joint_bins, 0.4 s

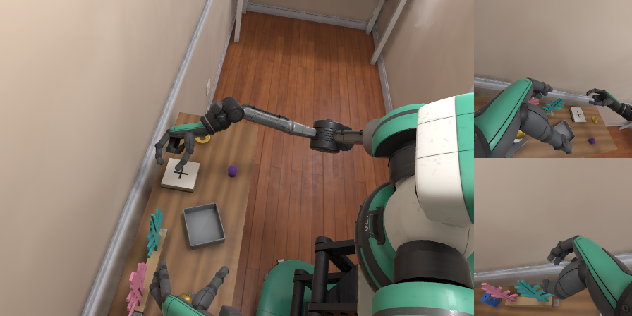R joints 36 29 -20 96 59 -54 48, 606 -96 267, 11 83 -54, 99 -12 1, 36, tips 15 22 124, 24 72 125, 6 72 125, -10 40 66, -21 39 60. L joints 14 40 17 129 76 -77 64, 444 197 376, 10 -89 -45, -98 -18 13, 96, tips 15 12 123, 21 -106 124, 4 -106 125, -13 -107 122, -28 -104 102. Torso joints 301. Camera 367 396 1016, 8 -60 -80, -97 -24 9

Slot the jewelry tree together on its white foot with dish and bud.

144 102 110 74 161 134 63 95 128 128 128 128 128 128 128 128 128 128 128 128 128 128 128 128 128 128 128 128 128 128 255 128 128 128 128 128 128 128 128 128 128 128 128 128 128 128 128
